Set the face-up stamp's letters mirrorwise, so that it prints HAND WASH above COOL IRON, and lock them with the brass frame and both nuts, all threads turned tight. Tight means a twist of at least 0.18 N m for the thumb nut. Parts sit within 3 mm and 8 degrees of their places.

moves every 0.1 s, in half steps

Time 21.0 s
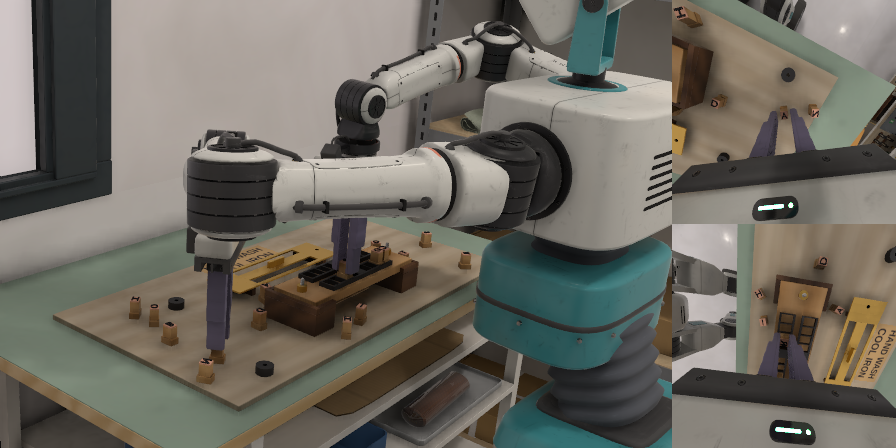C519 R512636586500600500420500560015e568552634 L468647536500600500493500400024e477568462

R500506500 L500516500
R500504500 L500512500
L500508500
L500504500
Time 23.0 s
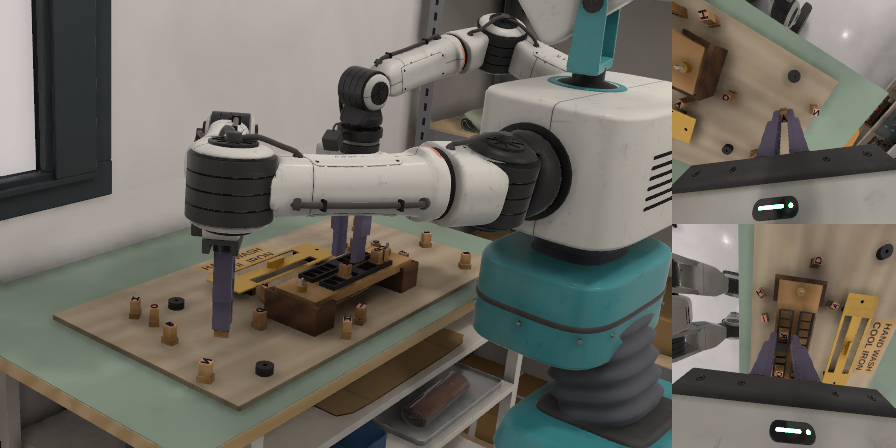C519 R513630588500600500423500564027e570548635 L470638539500600501504501400012e477566464

R538498574500554500500e553486548 L552438579499424499500e473462578
R548500597499570499500e568486559 L560464592499410499500e475468596
R554502608499578499500e581488559 L565484599500402500500e477474606
R555500612500580500500e586490556 L566494603500398500500e486478614
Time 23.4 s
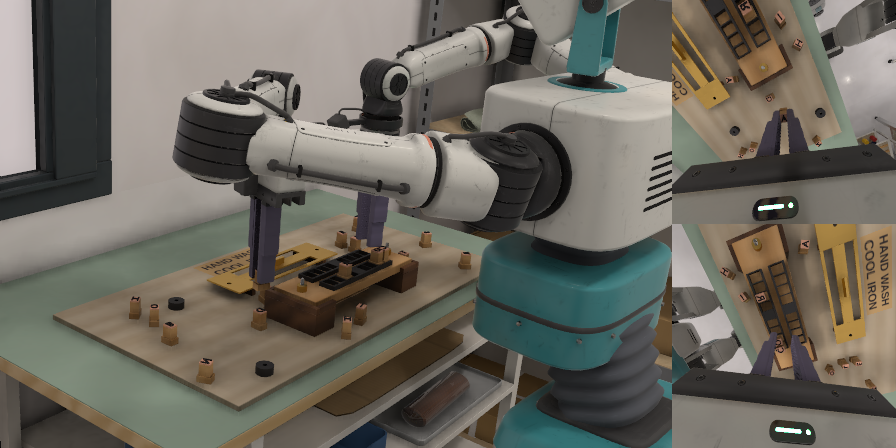C519 R523630608499600500463500593027e585545647 L482629558500600499564500423012e471558484

R558500614501584499500e589494548 L568498604501396499500e495480616
R560500619501586499500e590496541 L569500605503394500500e506480619
R560500621499588499500e592500535 L571500607503392500500e518482621
R560500621500588500500e589502526 L571500607501392499500e529484620
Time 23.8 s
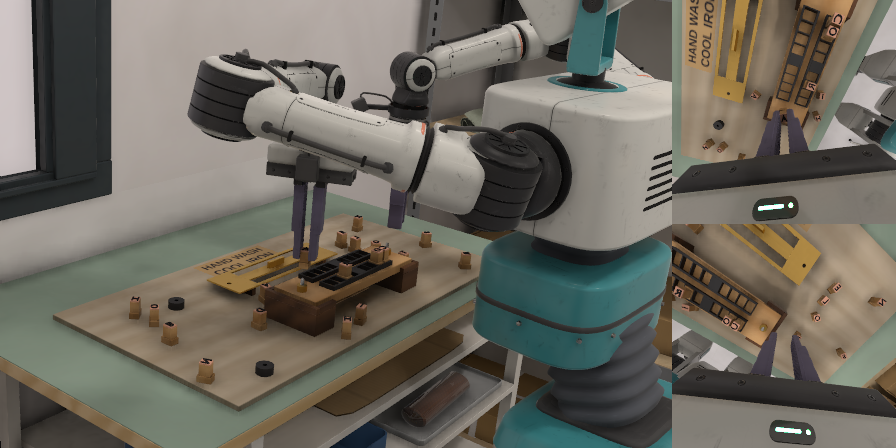C519 R536630634499600499527501596027e606545657 L498629581500600500600500492012e472554511

R560502621501588499500e582506520 L571502607501392499500e539488616
R559500620501586499500e573508515 L568500604501394501500e548490611
R555506612501580499500e561510510 L563500594501404501500e550492597
R546520590501566499500 L548504573503426500500e542498570
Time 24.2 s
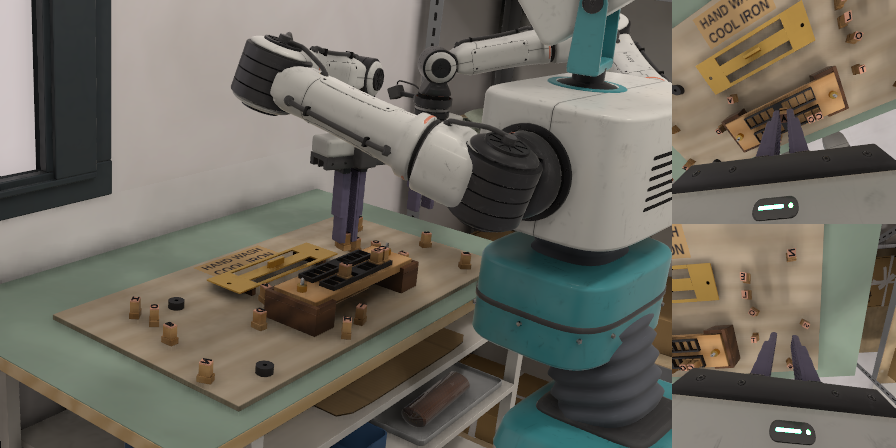C519 R549631660499600500580501560027e623547661 L513629604500600499577501564012e483551536

R532538563501548499500 L529510548503452500500e528502541
R516552533501524499500 L512518522501476499500
R505552512500508500500e499528507 L502520507501492499500
R500538503e499528507 L499514501
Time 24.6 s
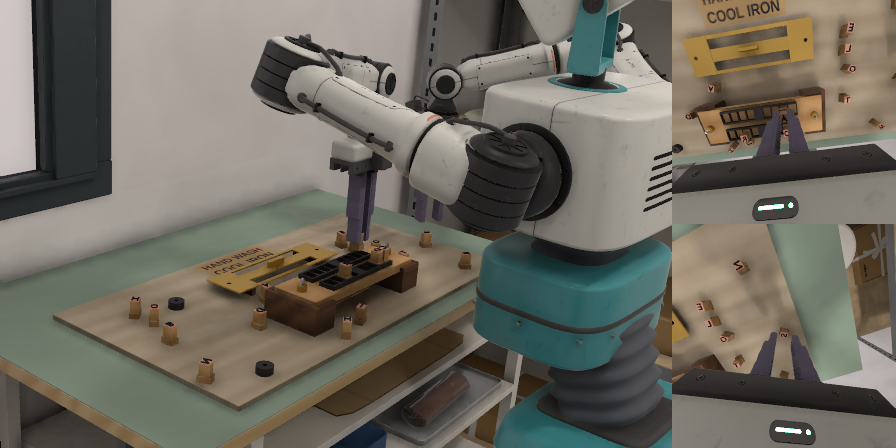C519 R554641669500600499592500540027e625552662 L517632610500600500560500580012e487553542

R499520499e499518504 L500508500
R499508499e500512503
Re501506501
hold
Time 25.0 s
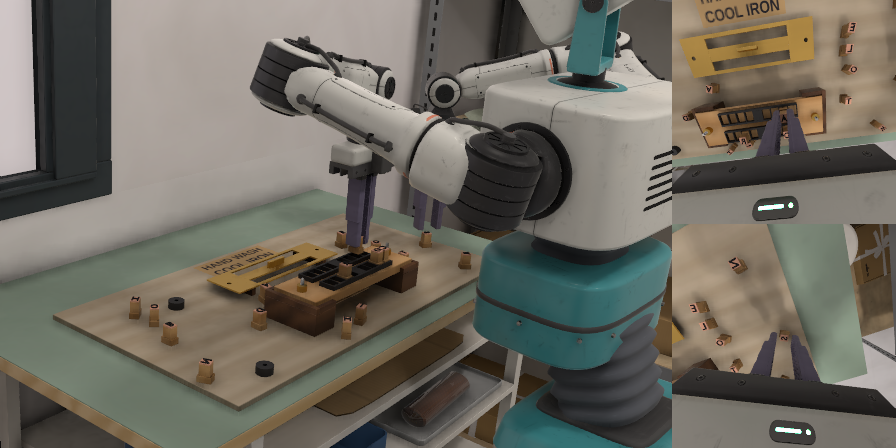C519 R553644669500600499592500540027e625555663 L517633610500600500560500580012e487553542

hold
hold
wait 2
R500502500500504500500 L500502500
R501506499500506500500 L501504499
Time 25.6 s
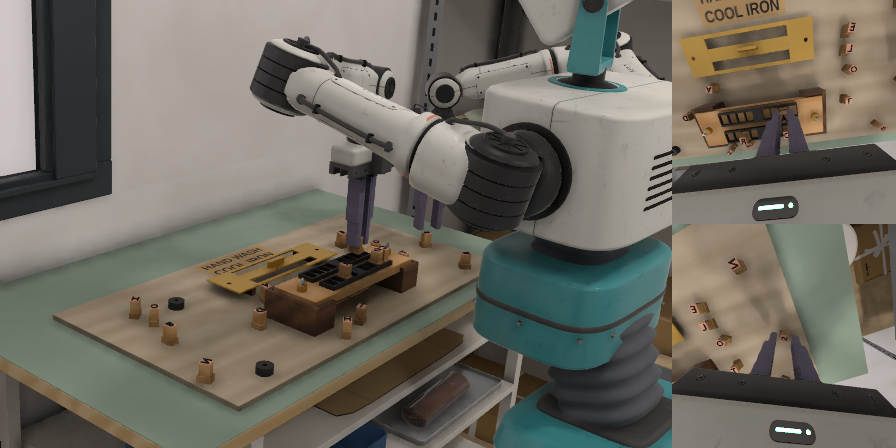C519 R553644669500600500592500538027e625555663 L517633610500600500560500580012e487553542

R501510499 L501506499
R500510500 L500508500
R500512500 L500510500
R500514500 L500512500
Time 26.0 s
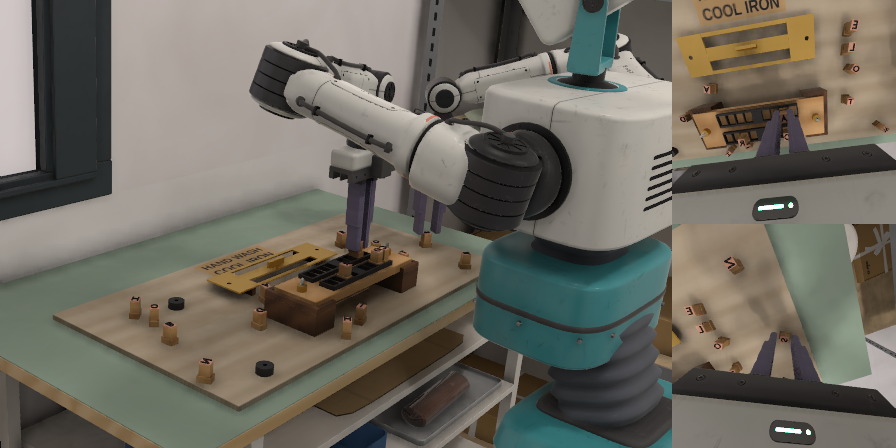C519 R553646669500600500593500538027e625556663 L517635610500600500560500580012e487554543

R500516500 L500510500
R500516500 L500506500
R500512500 L500504500
R500508500
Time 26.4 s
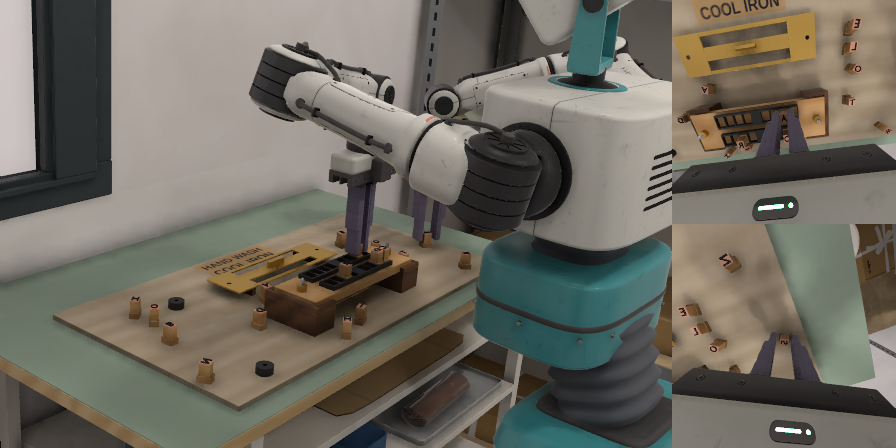C519 R553649669500600500593500538027e624557663 L517637610500600500560500580012e486555543

R500506500
hold
hold
hold
R500500500500502500481 L500500500500500500512
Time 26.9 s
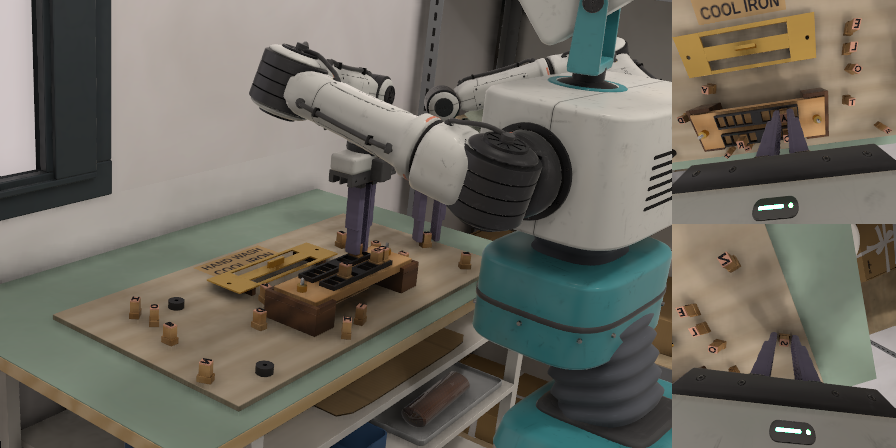C519 R554650669500600500593500537027e624557663 L517637610500600500560500580012e486555543

hold
hold
hold
hold
hold
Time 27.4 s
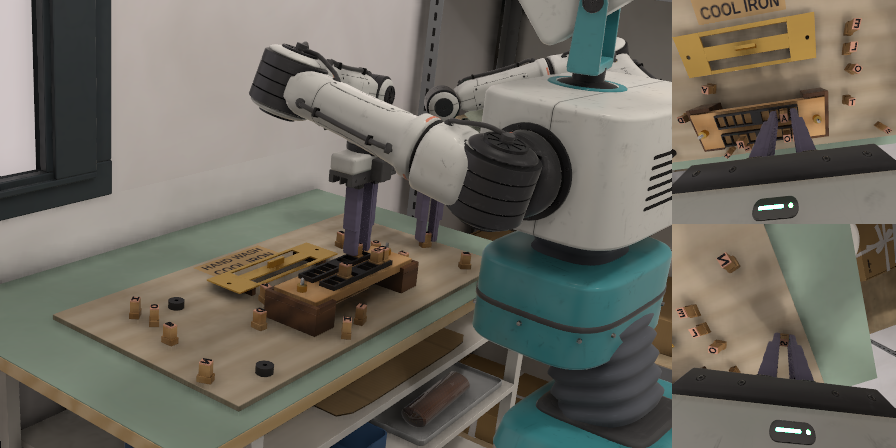C519 R553650669500600500593500537015e624557663 L517637610500600500560500580024e486555543

R500496500 L500494500
R500488500500498500500 L500482500
R498470496500496500500 L499468499
R494444489500492500500 L499460499
